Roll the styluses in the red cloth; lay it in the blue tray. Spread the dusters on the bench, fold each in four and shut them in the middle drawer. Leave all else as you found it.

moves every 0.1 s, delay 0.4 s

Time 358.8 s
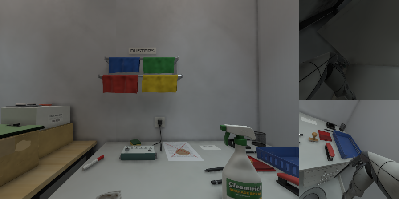C499 R632544293500600499575500566104t509490633i525612635m507613635r489613631e635533203 L543661383500600499425500434104t509510633i525388635m506387635r489387631e440631346 E549499

B459451501
B456447501
B454445500
B454444500
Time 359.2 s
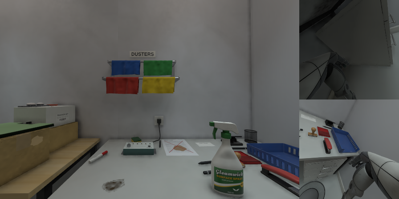C499 R632544293500600500575500566104t509490633i525612635m507613635r489613631e634533205 L543660383500600500425500434104t509510633i525388635m506387635r489387631e440631349 E549499

B454445500
B457447500
B460452500
B464456500
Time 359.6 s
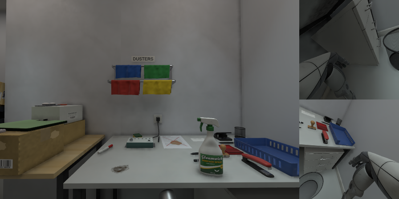C499 R632544294500600500575500566104t509490633i525612635m507613635r489613631e634533206 L543660383500600500425500434104t509510633i525388635m506387635r489387631e440631350 E549499

B468463500
B474469500
B481477500
B489486500
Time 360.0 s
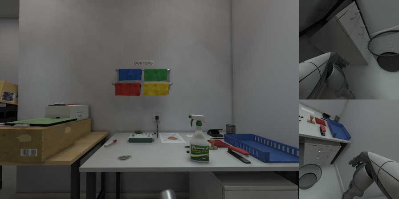C499 R632545294500600500575500566104t509490633i525612635m507613635r489613631e634533206 L543660384500600500425500434104t509510633i525388635m506387635r489387631e440631349 E549499

B495494500
hold
hold
hold
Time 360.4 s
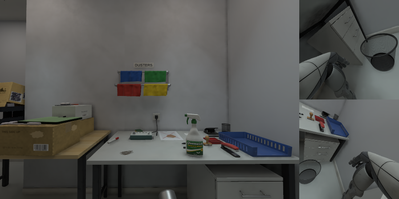C499 R632544294500600500575500566104t509490633i525612635m507613635r489613631e635534204 L543660384500600500425500434104t509510633i525388635m506387635r489387631e440631348 E549499

hold
hold
R500497499 L500497499
R500494499e500496501 L500494499e501495500
R499491499e500492501 L500490500e501491500
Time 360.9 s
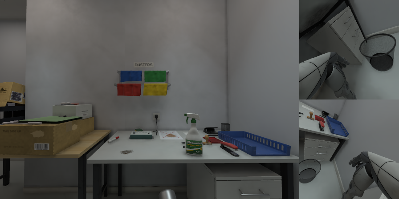C499 R632544294500600500575500566104t509490633i525612635m507613635r489613631e635533203 L543660383500600500425500434104t509510633i525388635m506387635r489387631e440631346 E549499

R499487499e501488501 L500486500e501487500
R500484499e500486501 L500484499e501485500
R500481499e500482501 L500480499e501482500
R499478499e500480501 L499477500e501480500
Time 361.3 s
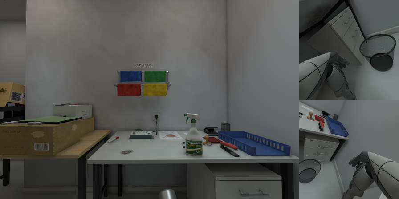C499 R632544294500600500575500566104t509490633i525612635m507613635r489613631e634534203 L543660383500600500425500434104t509510633i525388635m506387635r489387631e440631346 E549499

R499475499e500478502 L499474500e502478501
R500471499e499476502 L500472499e502476502
R500473499e499477502 L500473499e502476502
R500477498e500479501 L500477499e501478501
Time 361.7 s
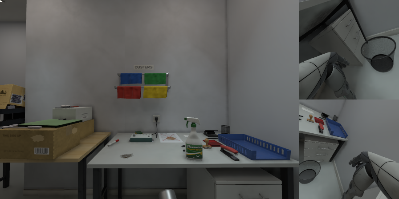C499 R632544294500600500575500566104t509490633i525612635m507613635r489613631e634534203 L543660383500600500425500434104t509510633i525388635m506387635r489387631e440632346 E549499

R500479499e501480501 L500479500e501479500
R500477499e500479501 L500477500e502478500
R499476499e500478502 L500475500e502478500
R499476498e500478501 L500475499e501478500
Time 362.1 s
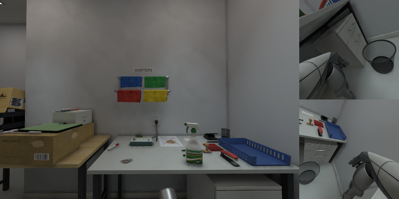C499 R632543294500600500575500566104t509490633i525612635m507613635r489613631e634533203 L543658383500600500425500434104t509510633i525388635m506387635r489387631e440631347 E549499

R499478499e500480501 L499478499e501478500
R500478499e500479501 L499478499e501478500
R500478499e500480501 L500478499e501478500
R500476498e500479501 L500476499e502478500
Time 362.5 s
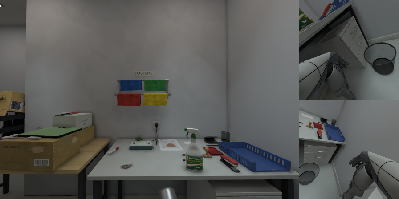C499 R632543294500600500575500566104t509490633i525612635m507613635r489613631e634534203 L543658384500600500425500434104t509510633i525388635m506387635r489387631e440631347 E549499

R499477498e500479501 L500477499e502478500
R499476499e500478501 L500476499e502478500
R499477499e500478501 L500477500e501478500
R500478499e500479501 L500477500e501478500
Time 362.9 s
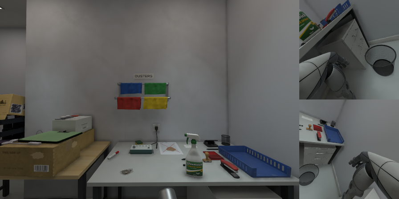C499 R632543294500600500575500566104t509490633i525612635m507613635r489613631e634534203 L543659383500600500425500434104t509510633i525388635m506387635r489387631e440631346 E549499

R500477499e500479501 L499476499e501478501
R500478499e500480501 L499478499e501479500
R499477498e500479502 L500477499e502478500
R499478498e501479501 L500478499e502478500
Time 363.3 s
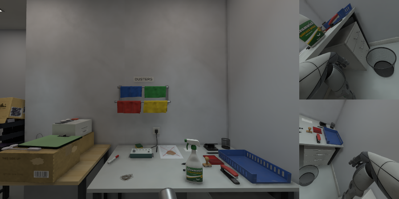C499 R632543294500600500575500566104t509490633i525612635m507613635r489613631e634533203 L543659383500600500425500434104t509510633i525388635m506387635r489387631e440631346 E549499

R500476499e500478501 L500475499e502477501
R500477499e500479502 L499477499e502478501
R500478499e500480502 L500477500e502479500
R499477498e500479501 L500477499e502478500
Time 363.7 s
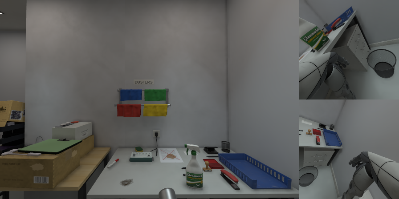C499 R632543294500600500575500566104t509490633i525612635m507613635r489613631e634534203 L543659383500600500425500434104t509510633i525388635m506387635r489387631e440632346 E549499

R499478498e500479501 L500477499e502478500
R499477498e500479501 L499476499e501478500
R500477499e500479502 L499477499e502478500
R500476499e500478502 L500477499e502477501
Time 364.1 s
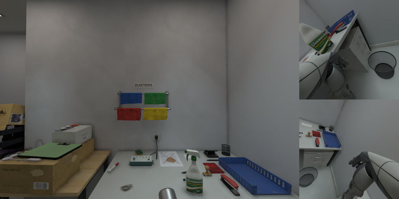C499 R632543294500600500575500566104t509490633i525612635m507613635r489613631e634534203 L543659383500600500425500434104t509510633i525388635m506387635r489387631e440631346 E549499

R500477499e500479501 L500477499e502478501
R499478498e500480501 L500477499e502479500
R499477498e500479501 L500477499e502479500
R499477499e500479502 L500477499e502478500
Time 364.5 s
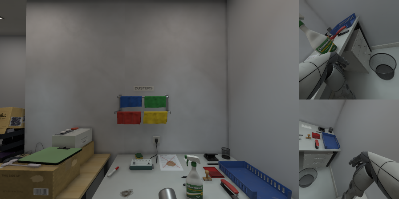C499 R632543294500600500575500566104t509490633i525612635m507613635r489613631e634534203 L543659383500600500425500434104t509510633i525388635m506387635r489387631e440632346 E549499

R500476499e500478502 L499476499e502477501
R500477499e500479501 L499476499e502478501
R500478498e500480501 L499477499e502479501
R499480498e501481501 L500479499e502480500
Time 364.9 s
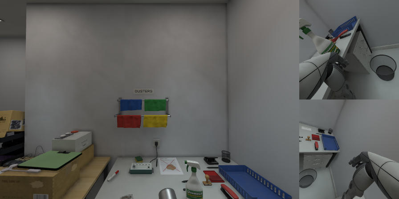C499 R632543293500600500575500566104t509490633i525612635m507613635r489613631e634534203 L543659383500600500425500434104t509510633i525388635m506387635r489387631e440631346 E549499

R499480498e501481501 L500479500e502479500
R500481499e501481501 L500481499e502480499
R500483499e501483501 L500483499e502481498
R499487498e501487501 L500487499e502486499
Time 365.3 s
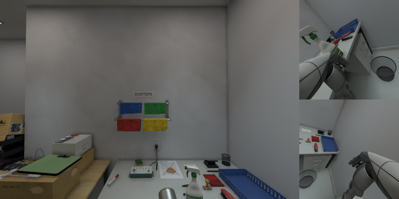C499 R632543294500600500575500566104t509490633i525612635m507613635r489613631e634533203 L543658383500600500425500434104t509510633i525388635m506387635r489387631e440631346 E549499

R499490498e500492501 L500490499e502491500
Re500496501 Le502496501
L500496499
hold
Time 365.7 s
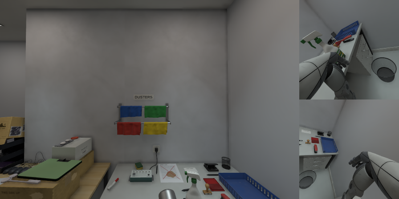C499 R632545294500600500575500566104t509490633i525612635m507613635r489613631e634534202 L543660383500600500425500434104t509510633i525388635m506387635r489387631e440632346 E549499

hold
R500498498
hold
E498500
E485501
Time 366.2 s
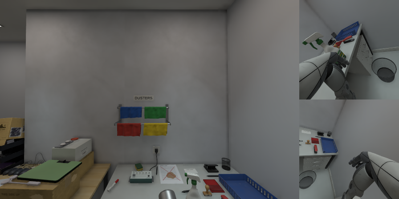C499 R632545293500600500575500566104t509490633i525612635m507613635r489613631e634533202 L543660383500600500425500434104t509510633i525388635m506387635r489387631e440631346 E549499

E464502
E438504
E410506
E385508
E362510
E343512
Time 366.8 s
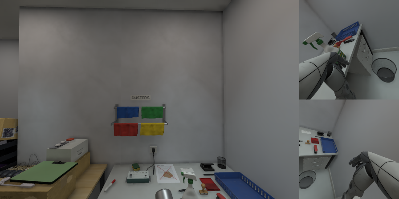C499 R629544300500600500572500569104t509490633i525612635m507613635r489613631e635533208 L535660385500600500428500431104t509510633i525388635m506387635r489387631e434631343 E546499

E329513
E319513
E315513
E316513
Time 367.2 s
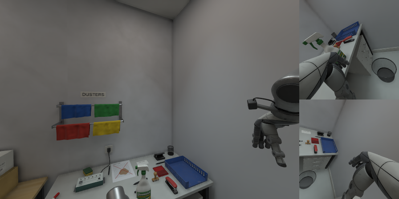C501 R588544346500600500537500593104t509490633i525612635m507613635r489613631e631532265 L468660386500600500463500407104t509510633i525388635m506387635r489387631e393630306 E522501

E322513
R501499499 L501499499 E333512
E348511
E368509
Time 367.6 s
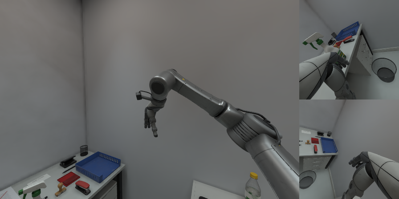C504 R486542374500600500466500594104t509490633i525612635m507613635r489613631e572531343 L370658324500600500534500406104t509510633i525388635m506387635r489387631e367629215 E480504

E392508
E418506
E447504
hold
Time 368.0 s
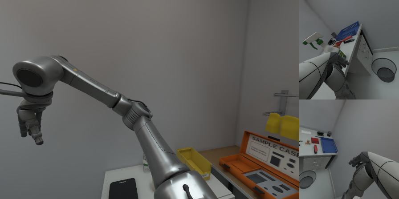C507 R392541329500600500413500549104t509490633i525612635m507613635r489613631e478530361 L337657215500600500587500451104t509510633i525388635m506387635r489387631e407628130 E439507

hold
hold
hold
hold
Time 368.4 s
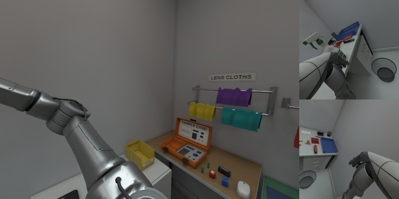C508 R361541279500600500401500511104t509490633i525612635m507613635r489613631e427529342 L354657153500600500599500489104t509510633i525388635m506387635r489387631e451627102 E416508

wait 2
B502500502
B506502506
B512504513
B519506520
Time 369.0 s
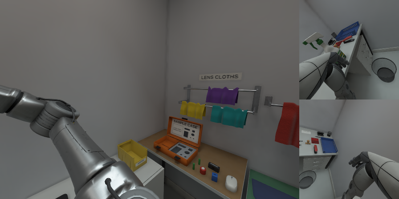C508 R359541274500600500400500507104t509490633i525612635m507613635r489613631e422529339 L358657147500600500600500493104t509510633i525388635m506387635r489387631e457627100 E414509

B525508527
B531510533
B536512539
B541513544
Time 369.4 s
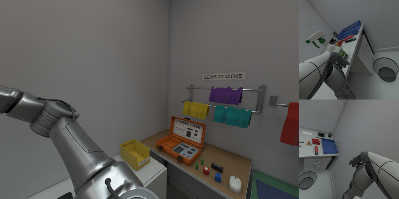C509 R359540273500600500400500507104t509490633i525612635m507613635r489613631e423529340 L357656147500600500600500493104t509510633i525388635m506387635r489387631e455627100 E414509

B546515549
B550517553
B553519557
B555520561
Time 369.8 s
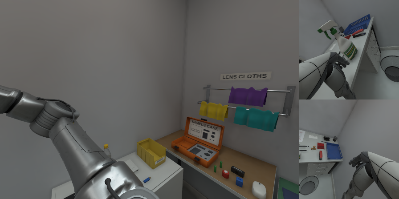C508 R359541274500600500400500507104t509490633i525612635m507613635r489613631e426529341 L357656147500600500600500493104t509510633i525388635m506387635r489387631e456627101 E414509

B557520563
B559521565
B560521565
B560521565
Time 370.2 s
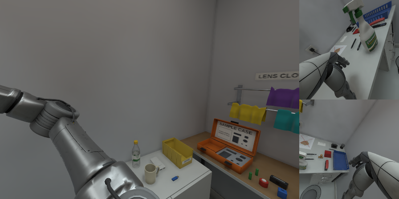C509 R359541273500600500400500507104t509490633i525612635m507613635r489613631e428529341 L357656147500600500600500493104t509510633i525388635m506387635r489387631e457627102 E414509

B559520563
B557520562
B555520560
B553519558
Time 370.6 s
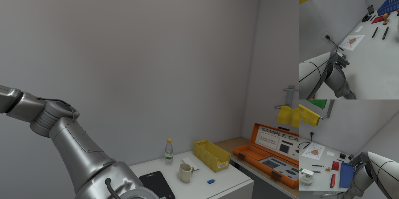C508 R359541274500600500400500507104t509490633i525612635m507613635r489613631e428529342 L358656147500600500600500493104t509510633i525388635m506387635r489387631e457627102 E414509

B550517554
B546515549
B542514545
B536512539
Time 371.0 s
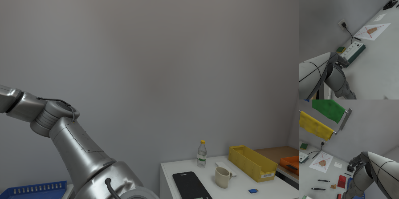C508 R359540274500600500400500507104t509490633i525612635m507613635r489613631e428529342 L358656147500600500600500493104t509510633i525388635m506387635r489387631e457627102 E414509

B531510533
B524508526
B518506520
B512504514
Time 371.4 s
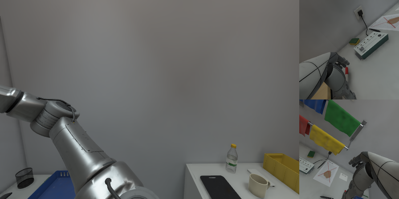C508 R359541274500600500400500507104t509490633i525612635m507613635r489613631e427529341 L358657147500600500600500493104t509510633i525388635m506387635r489387631e458627101 E414509

B506501507
hold
hold
hold
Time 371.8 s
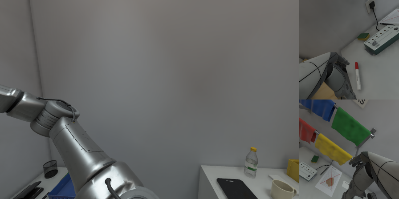C508 R360541274500600500400500507104t509490633i525612635m507613635r489613631e424529340 L358657147500600500600500493104t509510633i525388635m506387635r489387631e458627101 E414509

hold
hold
hold
hold
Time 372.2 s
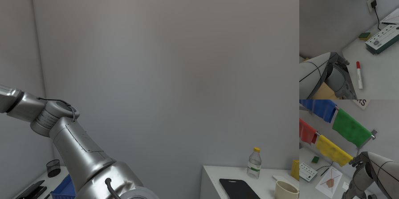C508 R359540274500600500400500507104t509490633i525612635m507613635r489613631e422529339 L358656147500600500600500493104t509510633i525388635m506387635r489387631e457627100 E414509

hold
E505502
E522510
E550523
